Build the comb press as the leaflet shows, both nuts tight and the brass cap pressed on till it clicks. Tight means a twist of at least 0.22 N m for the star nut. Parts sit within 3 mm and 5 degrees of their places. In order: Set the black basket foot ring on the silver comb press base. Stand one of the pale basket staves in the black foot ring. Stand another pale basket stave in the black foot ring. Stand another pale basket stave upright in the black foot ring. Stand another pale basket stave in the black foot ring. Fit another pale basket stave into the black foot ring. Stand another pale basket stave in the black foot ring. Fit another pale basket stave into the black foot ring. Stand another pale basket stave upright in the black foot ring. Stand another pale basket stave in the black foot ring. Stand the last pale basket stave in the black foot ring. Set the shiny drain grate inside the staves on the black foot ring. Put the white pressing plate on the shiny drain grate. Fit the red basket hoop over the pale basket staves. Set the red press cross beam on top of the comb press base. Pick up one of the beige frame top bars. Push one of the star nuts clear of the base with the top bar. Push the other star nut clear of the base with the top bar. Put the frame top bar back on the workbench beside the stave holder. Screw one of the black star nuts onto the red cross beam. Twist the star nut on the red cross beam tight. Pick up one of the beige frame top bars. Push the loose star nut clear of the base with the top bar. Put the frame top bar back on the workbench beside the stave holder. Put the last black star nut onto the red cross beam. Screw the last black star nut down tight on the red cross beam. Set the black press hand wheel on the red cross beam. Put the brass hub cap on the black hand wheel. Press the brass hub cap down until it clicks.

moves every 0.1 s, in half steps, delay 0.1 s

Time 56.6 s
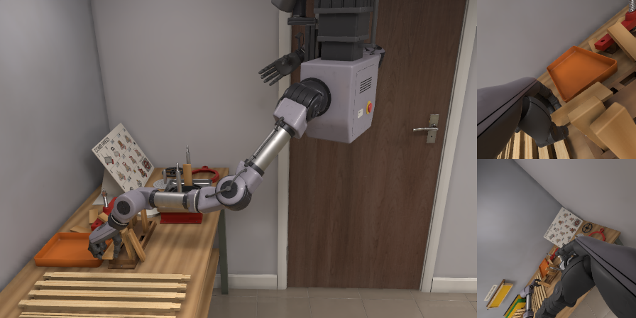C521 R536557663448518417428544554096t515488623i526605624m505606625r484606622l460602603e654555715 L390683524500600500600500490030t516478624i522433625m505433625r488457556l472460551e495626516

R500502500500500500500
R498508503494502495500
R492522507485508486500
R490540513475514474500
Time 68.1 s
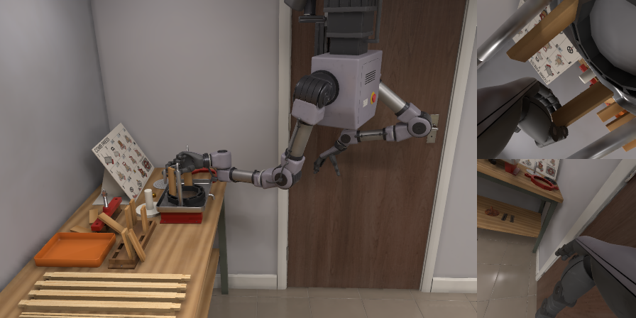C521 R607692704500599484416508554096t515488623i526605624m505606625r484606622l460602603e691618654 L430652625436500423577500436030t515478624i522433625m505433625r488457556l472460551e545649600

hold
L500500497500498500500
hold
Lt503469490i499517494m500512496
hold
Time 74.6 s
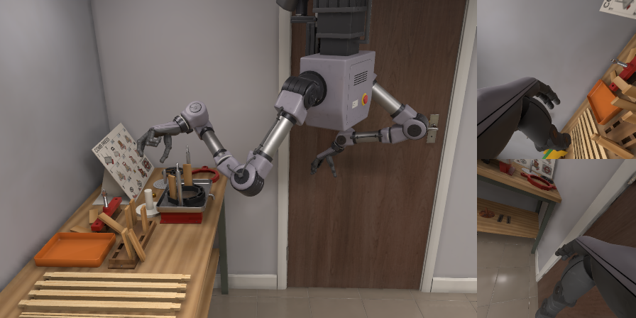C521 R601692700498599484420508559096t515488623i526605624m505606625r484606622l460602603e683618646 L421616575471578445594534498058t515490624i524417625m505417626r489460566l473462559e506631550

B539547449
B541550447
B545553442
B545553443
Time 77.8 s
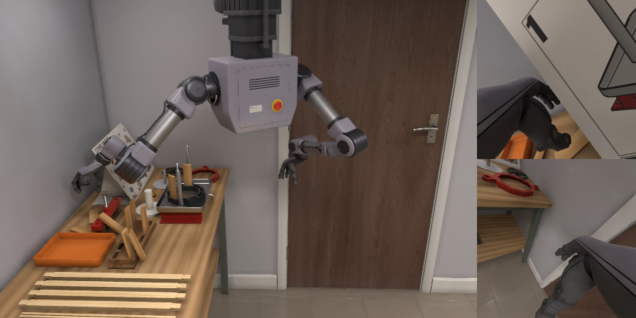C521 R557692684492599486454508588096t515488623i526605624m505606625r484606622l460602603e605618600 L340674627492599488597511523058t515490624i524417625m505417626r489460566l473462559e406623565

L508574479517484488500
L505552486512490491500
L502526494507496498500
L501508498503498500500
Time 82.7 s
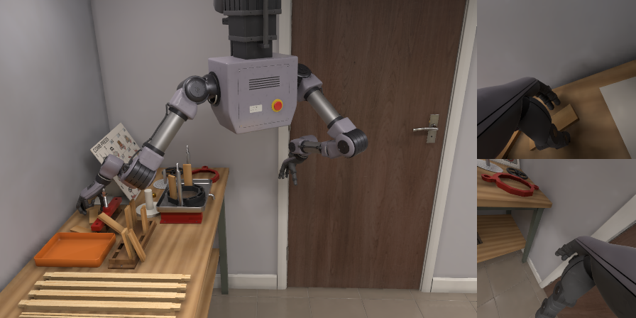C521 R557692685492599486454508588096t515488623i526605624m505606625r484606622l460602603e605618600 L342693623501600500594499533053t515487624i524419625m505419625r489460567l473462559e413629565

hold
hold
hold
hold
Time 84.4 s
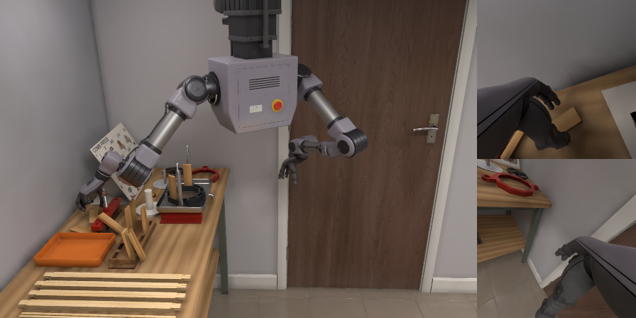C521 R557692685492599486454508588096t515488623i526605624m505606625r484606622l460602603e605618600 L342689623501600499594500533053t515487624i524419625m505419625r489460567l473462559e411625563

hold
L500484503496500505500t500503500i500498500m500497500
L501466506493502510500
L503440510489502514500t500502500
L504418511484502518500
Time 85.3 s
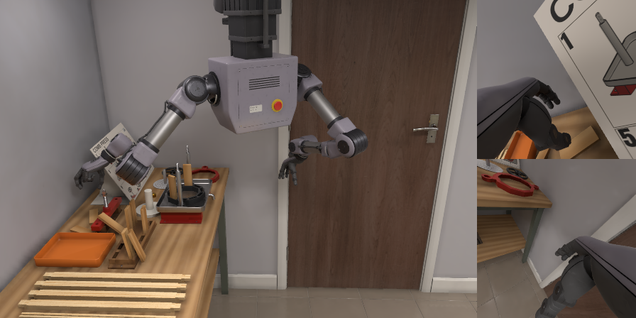C521 R557692684492599486454508588096t515488623i526605624m505606625r484606622l460602603e605618600 L343664626479597485593524529058t515489624i524417625m505417625r489460567l473462559e408623563

L508396506485504524500
L506396505486504525500
L506400505488504523500
L506410505489502522500
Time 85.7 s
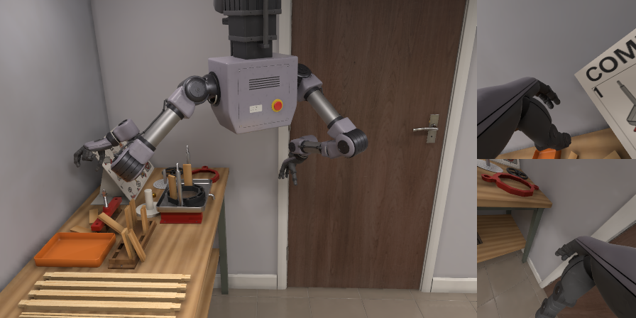C521 R557692684491599486454508588096t515488623i526605624m505606625r484606622l460602603e605618600 L344642627462590477587543523058t515489624i524417625m505416625r489460567l473462559e405620564

L506430502491502516500
L504452501494502511500
L501476498
L500492500499500502500
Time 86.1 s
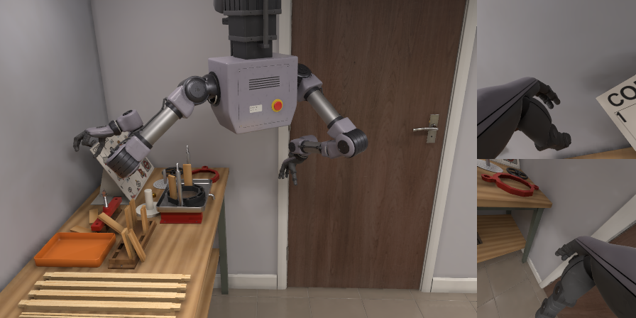C521 R557692684491599486454508588096t515488623i526605624m505606625r484606622l460602603e605618600 L345628627453584473583553519058t515489624i524417625m505416625r489460567l473462559e401617565

hold
hold
B500499501
B501495510
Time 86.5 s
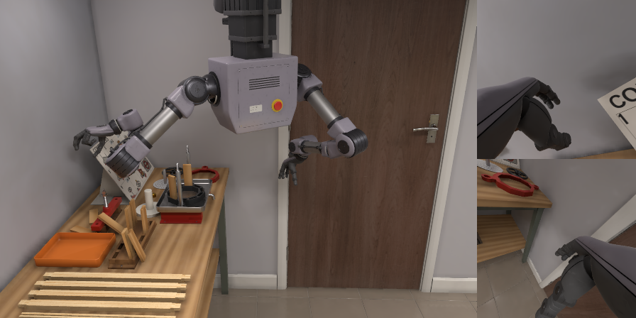C521 R557692685492599486454508588096t515488623i526605624m505606625r484606622l460602603e605618600 L345628627453584472583553519058t515489624i524417625m505416625r489460567l473462559e401617566

B502487527
B503478545
B504472558
B505470562
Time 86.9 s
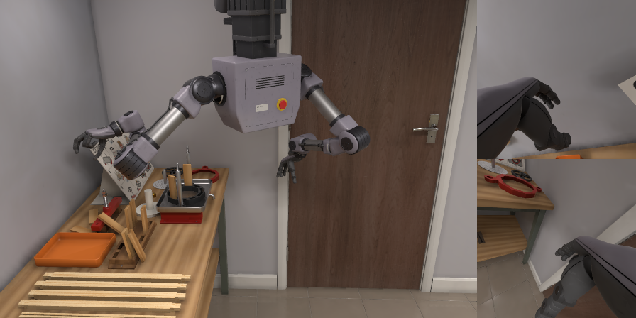C521 R556692692493599485446508584096t515488623i526605624m505606625r484606622l460602603e610618609 L350628615456584468581553527058t515489624i524417625m505416625r489460567l473462559e409617561

B505471559
B504476548
B502485530
B501495513
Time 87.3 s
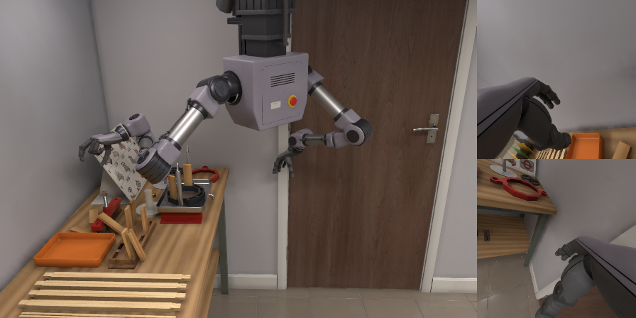C521 R553692704495599484434509574096t515488623i526605624m505606625r484606622l460602603e620618632 L362628596461584462576553539058t515489624i524417625m505416625r489460567l473462559e429617551

hold
hold
hold
hold
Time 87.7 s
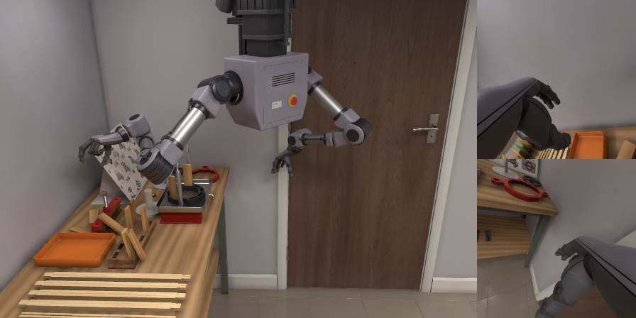C521 R552692705495599484433508574096t515488623i526605624m505606625r484606622l460602603e620618635 L362628595462584461575553540058t515489624i524417625m505416625r489460567l473462559e432617550

hold
L491514498504496498500
L484534495509492494500
L470560493514486491500
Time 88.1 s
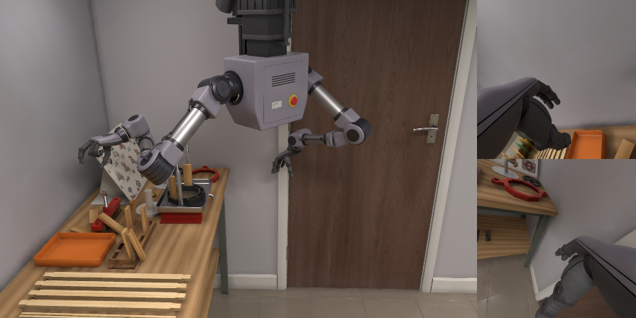C521 R552692705495599484433508574096t515488623i526605624m505606625r484606622l460602603e620618635 L361630595463585462575551542058t515489624i524417625m505416625r489460567l473462559e432618550

L462580491518480486500
L455594493521478486500
L452600494524476485500
L452604491524476485500
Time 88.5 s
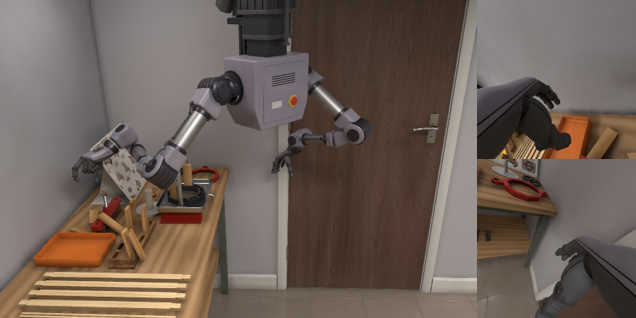C521 R552692705495599485433508574096t515488623i526605624m505606625r484606622l460602603e620618635 L353648593477593470572537559058t515489624i524417625m505416625r489460567l473462559e433625558

L453600492524476485500
L452604491524476485500
L453604492524476488500
L457600490524476488500
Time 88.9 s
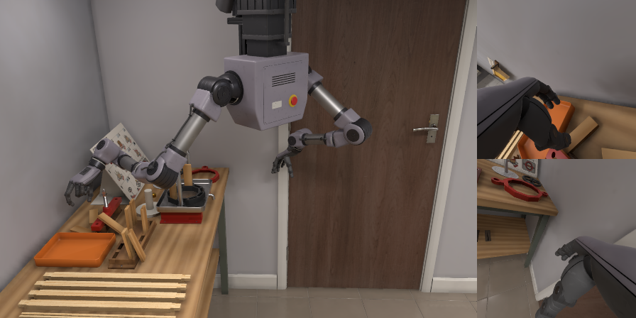C521 R552692705495599485433508574096t515488623i526605624m505606625r484606622l460602603e620618635 L345667592490598482564520574058t515489624i524417625m505416625r489460567l473462559e432631570

L463592489523478490500
L472572491520482493500
L482550494514488495500
L491524496507494498500
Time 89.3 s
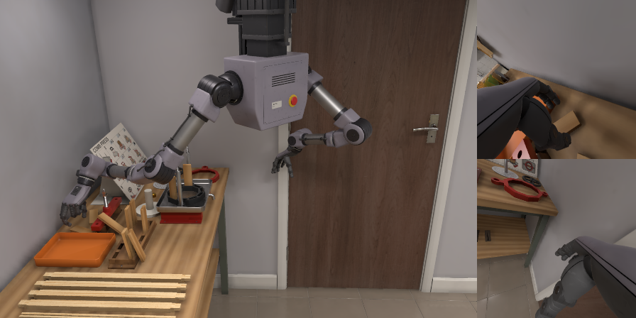C521 R552692705495599485433508574096t515488623i526605624m505606625r484606622l460602603e620618635 L338686591500600497553502585058t515489624i524417625m505416625r489460567l473462559e427632581

L496508499502498501500
hold
hold
L500500500500500500500t500498500i500502500m500501500
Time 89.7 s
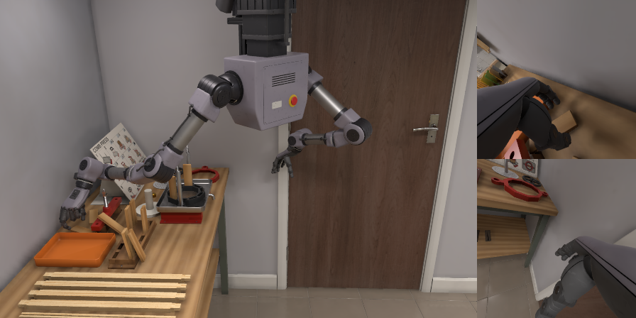C521 R552692705495599484433508574096t515488623i526605624m505606625r484606622l460602603e620618635 L337689591501600500550499586058t515489624i524417625m505416625r489460567l473462559e426632584

L500504500t500497500i500501500r500500499
L500508500t500492500i500503500m500503500r500500498l500500499
L500510500t500499500i500501500r500500499l500501501
L500512500
L500512500r500500501l500500501
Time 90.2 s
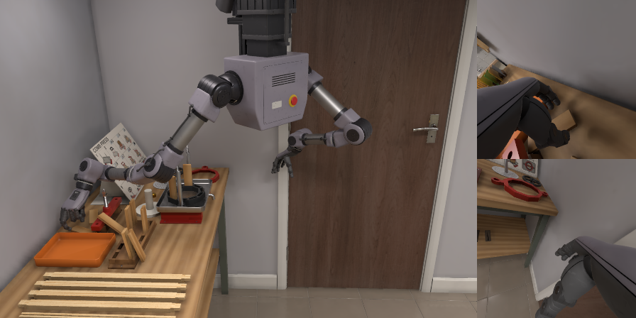C521 R552692705495599484433508574096t515488623i526605624m505606625r484606622l460602603e620618635 L336691591501600500550499586050t515484624i524419625m505419625r489460565l473462559e426632584

L502512501
L500512500
L501512498
L500512500
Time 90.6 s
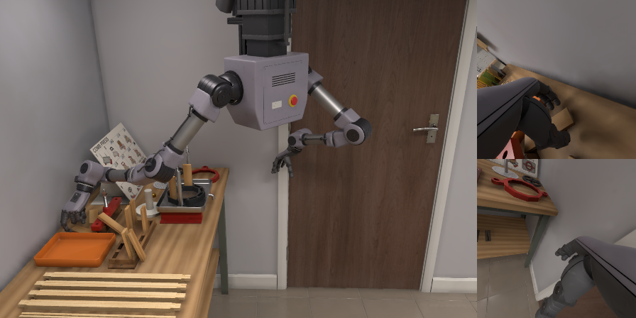C521 R552692705495599484433508574096t515488623i526605624m505606625r484606622l460602603e620618635 L337693591501600500550499586053t515487624i524419625m505419625r489460566l473462560e426632586

L500512500
L500512500
L500512500
L500512500
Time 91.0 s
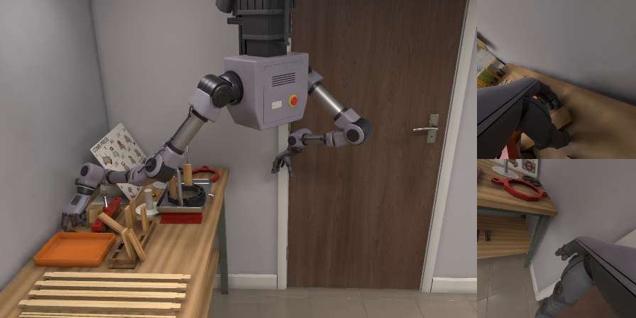C521 R552692705495599484433508574096t515488623i526605624m505606625r484606622l460602603e620618635 L337696591501600500550499586053t515487624i524419625m505419625r489460566l473462560e426633587

L500500500
hold
L502500501
hold
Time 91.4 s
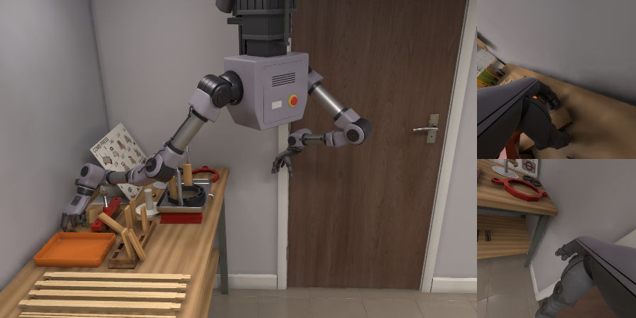C521 R552692705495599484433508574096t515488623i526605624m505606625r484606622l460602603e620618635 L337696591501600500550499586053t515487624i524419625m505420625r489460566l473462560e426633587

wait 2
Lt500498500i500502500m500502500
Lt500495500i500505500m500504500
Lt500495500m500504500
Lt500495500i500505500m500504500
Lt500496500i500505500m500504500
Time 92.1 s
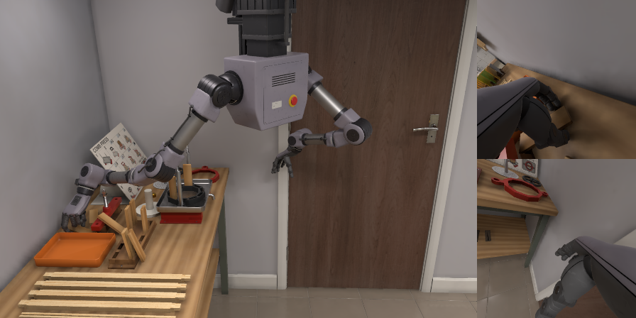C521 R552692705495599484433508574096t515488623i526605624m505606625r484606622l460602603e620618635 L337696591501600500550499586048t515485624i523422625m505422625r489460566l473462560e426633587

Lt500496500i499505500m500504501
Lt500496500i499505500m500504501
Lt500496500i499505500m500505500
Lt500496500i499506500m500506500
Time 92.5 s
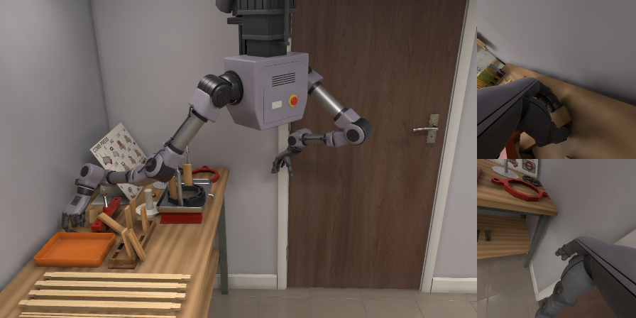C521 R552692705495599484433508574096t515488623i526605624m505606625r484606622l460602603e620618635 L337696591501600500550499586037t515480624i523427626m505427625r489460566l473462560e426633587

Lt500501500i500501500m500503500
Lt501489497i500506498m500505498r500500499l500500499
L500500500t502476494i499511497m500509496r500500497l500500497
L494492501t503467489i499515495m500514494
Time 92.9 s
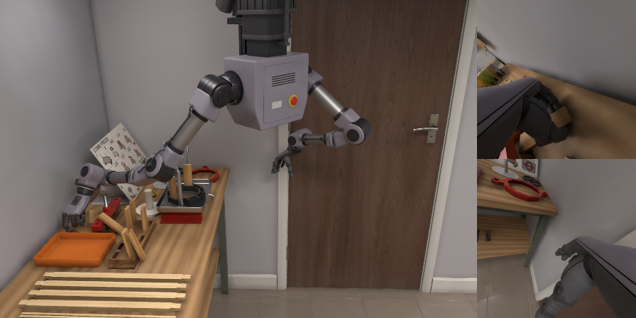C521 R552692705495599484433508574096t515488623i526605624m505606625r484606622l460602603e620618635 L337696591501600500550499586032t515478624i522431625m505431625r489460565l473462559e426633587

L486482502t503469490i499515496r500500497l500500497
L479466504502504501500t503469489i499516495m500515494r500500497l500500498
L474450508503508500500l500500498
L481436516509518494500r500500497l500500498
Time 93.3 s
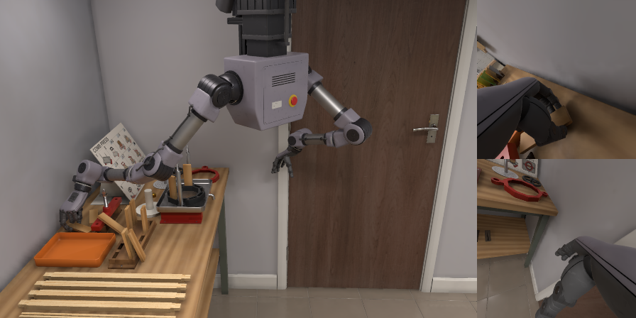C521 R552692705495599484433508574096t515488623i526605624m505606625r484606622l460602603e620618635 L334691592501600501552499585030t514476624i522431625m505431625r489460561l473462556e425632587

L494430525516526489500
L514426528520532480500t504469489r500499497l500499498
L530428533522532471500
L542430534521530466500
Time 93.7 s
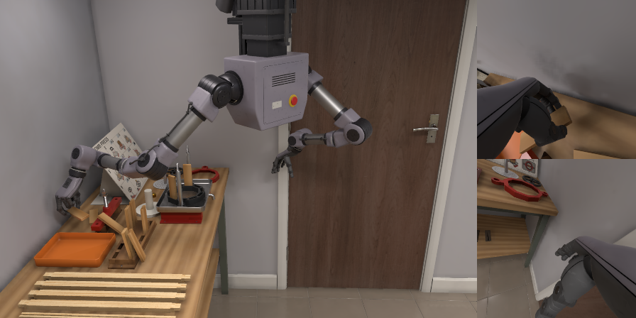C521 R552692705495599484433508574096t515488623i526605624m505606625r484606622l460602603e620618635 L334676597512599511566484573030t514476624i522431625m505431625r488459558l473462553e422626578

L552434534521528463500r500499498l500499498
L559436535520530460500
L561438536520532460500
L562440537521532463500
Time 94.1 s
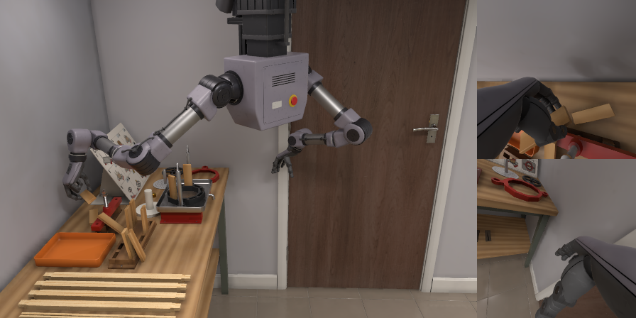C521 R552692705495599484433508574096t515488623i526605624m505606625r484606622l460602603e620618635 L346662605540590519572457554030t514476624i522431625m505431625r488458556l472461551e417616568

L567442538521532463500
L568444536522532464500t505469489r500499500l500499500
L569442537522530464500
L571440536522530464500
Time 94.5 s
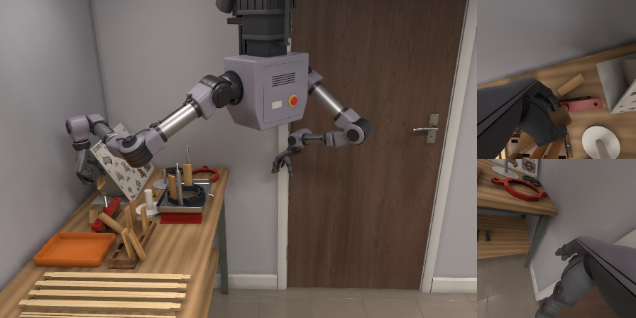C521 R552692705495599484433508574096t515488623i526605624m505606625r484606622l460602603e620618635 L361650613565574519568433530030t515476624i522431625m505431625r488458556l472460551e414606562

L572440534525530464500
L571444531525528464500
L567448528521524466500
L554460521516518472500
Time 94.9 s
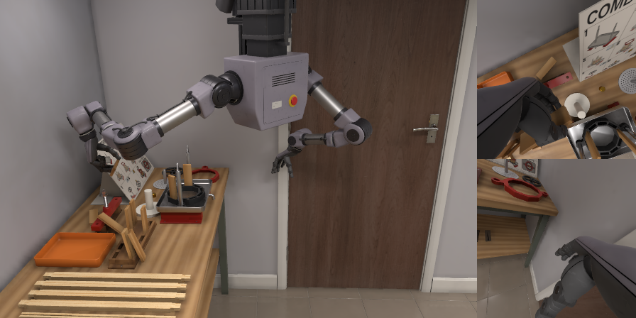C521 R552692705495599484433508574096t515488623i526605624m505606625r484606622l460602603e620618635 L377637619584553513552415505030t515476624i522431625m505431625r488457556l472460551e411598559

L535474514512512481500
L518486506507506488500
hold
hold
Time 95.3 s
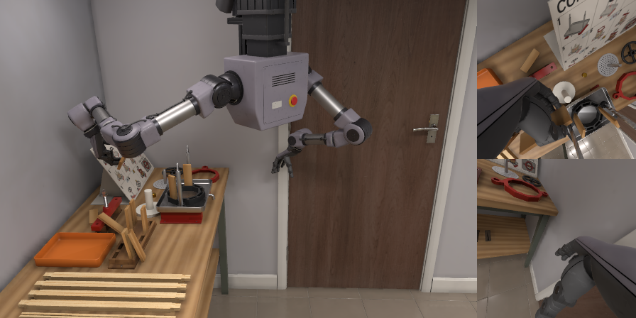C521 R552692705495599484433508574096t515488623i526605624m505606625r484606622l460602603e620618635 L383631622590542510542410495030t515476624i522431625m505431625r488457556l472460551e411596559

L500500500500500500500
B500501499
B499505490
B499512473
B498521455
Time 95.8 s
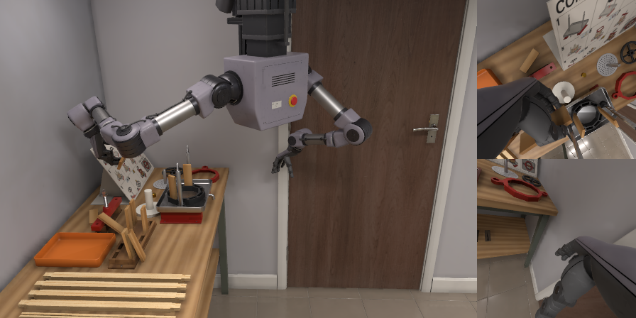C521 R552692705495599485433508574096t515488623i526605624m505606625r484606622l460602603e620618634 L383631622591541510542409495030t515476624i522431625m505431625r488457556l472460551e409597559

B498527442
B498529437
B498527442
L500500500 B498522452
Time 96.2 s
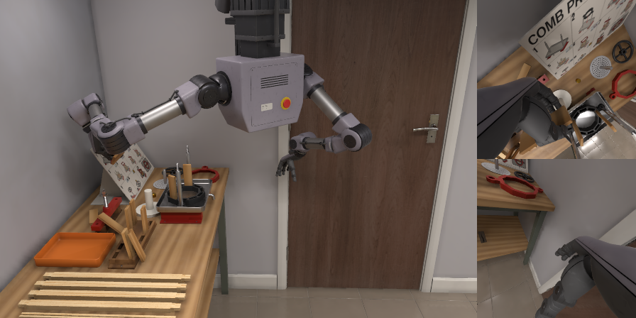C521 R556692694493599485444508582096t515488623i526605624m505606625r484606622l460602603e612618613 L377631635591541497541409489030t515476624i522431625m505431625r488457556l472460551e393597571

B498514469
hold
hold
hold
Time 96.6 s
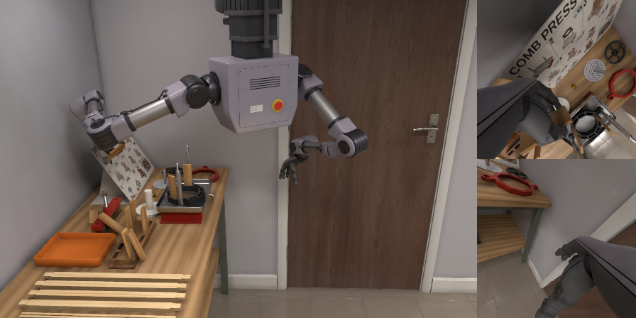C521 R557692684491599486454508589096t515488623i526605624m505606625r484606622l460602603e605618599 L373631648590541486539409484030t515476624i522431625m505431625r488457556l472460551e383597580

hold
hold
hold
L509504502505504496500
L518510503513510490500
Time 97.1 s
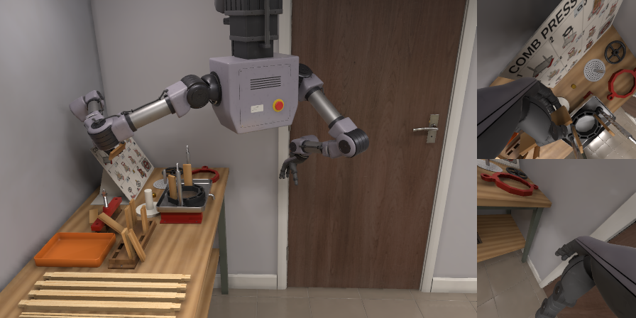C521 R558692685492599486454508588096t515488623i526605624m505606625r484606622l460602603e606618600 L373631647590541486539409484030t515476624i522431625m505431625r488457556l472460551e383596580

L532518504522516481500
L544524505528520476500
L552526504535522474500
L556526502539522472500
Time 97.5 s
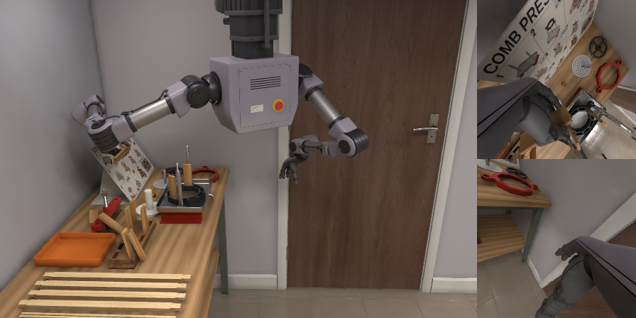C521 R558692685492599486454508588096t515488623i526605624m505606625r484606622l460602603e606618600 L379634648593533482526409468030t515476624i522431625m505431625r488457556l472460551e384597578

L558524499540522473500
L560524497542520474500
L561522496542516474500
L562522494542514474500
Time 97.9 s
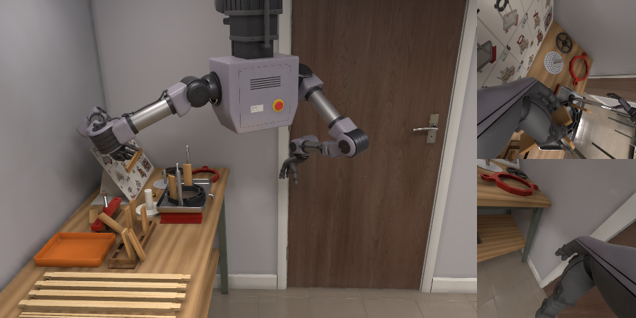C521 R558692685492599486454508588096t515488623i526605624m505606625r484606622l460602603e606618600 L390639648594521475504417444030t515476624i522431625m505431625r488457556l472460551e386599574

L563522493544514475500
L563522493545512474500
L562522491545510474500
L559524492545508474500
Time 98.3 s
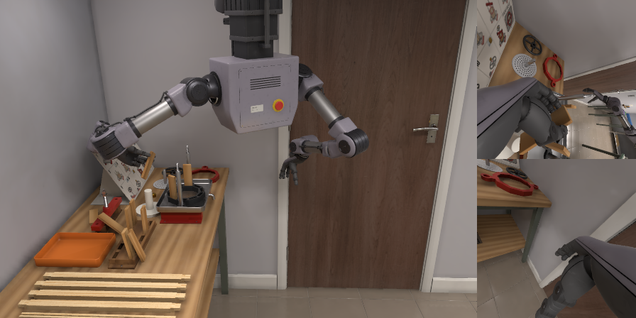C521 R558692685492599486454508588096t515488623i526605624m505606625r484606622l460602603e606618600 L404643646594512470482441422030t515476624i522431625m505431625r488457556l472460551e390604571

L556524492546508475500
L552524494545506477500
L542524497541506479500
L534524498534508481500t503469489
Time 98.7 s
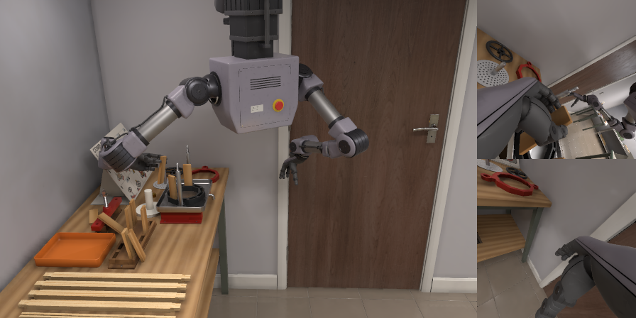C521 R558692685492599486454508588096t515488623i526605624m505606625r484606622l460602603e606618600 L416648644594505466469474409030t515476624i522431625m505431625r488457556l472460551e398615570

L523520500524506488500
L513516500512504494500
L503508500504502498500
hold
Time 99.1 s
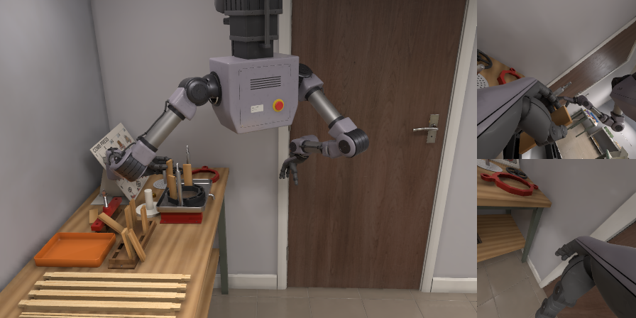C521 R558692685492599486454508588096t515488623i526605624m505606625r484606622l460602603e606618600 L422652644593501463463499407030t515476624i522431625m505431625r488457556l472460551e405625573

L500500500500500500500
hold
hold
hold
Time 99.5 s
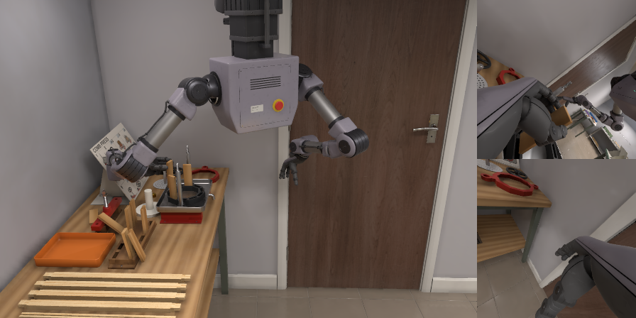C521 R558692685492599486454508588096t515488623i526605624m505606625r484606622l460602603e606618600 L423653644593501463463500407030t514476624i522431625m505431625r488457556l472460551e405625574

L498504499
L498508499500500497500
L497510500498498496500
L497512500496498495500
L498512499496500495500
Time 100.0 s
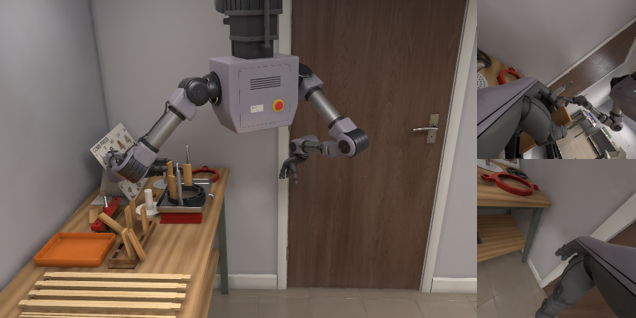C521 R558692685492599486454508588096t515488623i526605624m505606625r484606622l460602603e606618600 L422654644593499463463500407030t514476624i522431625m505431625r488457556l472460551e406626574

L498512499
L500512500
L500512500
L500512500
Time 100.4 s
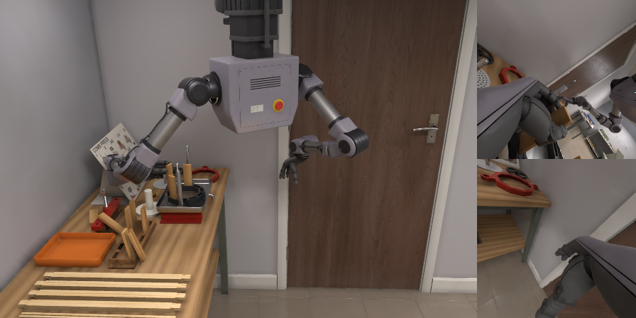C521 R558692685492599486454508588096t515488623i526605624m505606625r484606622l460602603e606618600 L422656644593496463463499407030t514476624i522431625m505431625r488457556l472460551e407628576

L500512500
L500512500
L500512500
L500512500
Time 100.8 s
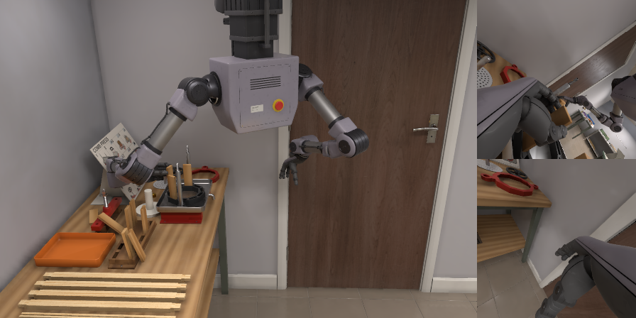C521 R558692685492599486454508588096t515488623i526605624m505606625r484606622l460602603e606618600 L422659644593496463463499407030t514476624i522431625m505431625r488457556l472460551e408630577

L500512500
L500512500
L500510500
L500500500
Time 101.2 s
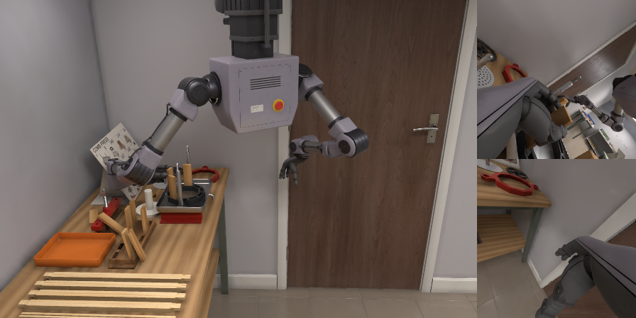C521 R558692685492599486454508588096t515488623i526605624m505606625r484606622l460602603e606618600 L422661644593496463463500407030t515476624i522431625m505431625r488457556l472460551e409631579

hold
hold
hold
hold
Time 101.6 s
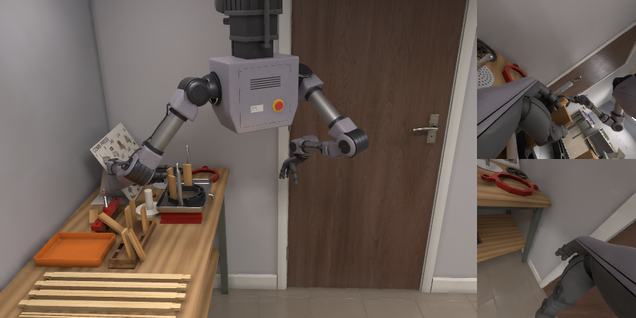C521 R558692685492599486454508588096t515488623i526605624m505606625r484606622l460602603e606618600 L422661644593496463463499407030t515476624i522431625m505431625r488457556l472460551e409631579

hold
L500498500t503476493i499512497m500511496
Lt501492498i500504499m500504499
Lt500501500i500499500m500499500
hold
Li500499500m500499500
